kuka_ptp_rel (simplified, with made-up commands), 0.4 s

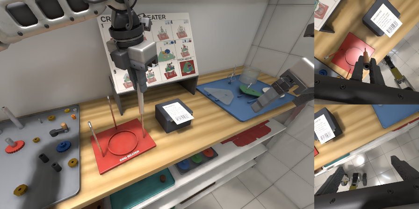R joints 145 77 -119 125 -78 88 37, 375 -300 227, 34 6 -94, 17 -99 0, 110. L joints 108 23 -84 91 -79 95 32, 456 39 234, 14 -10 -99, -61 -79 -1, 15. Torso joints 380. Base. Camera 127 -2 418, 80 -2 -60, -2 -100 0

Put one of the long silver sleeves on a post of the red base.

L: PTP_REL {A1 -5.49, A2 1.68, A3 -3.25, A4 4.95, A5 -5.20, A6 -5.47, A7 2.12}
L: GRIP(0.2)
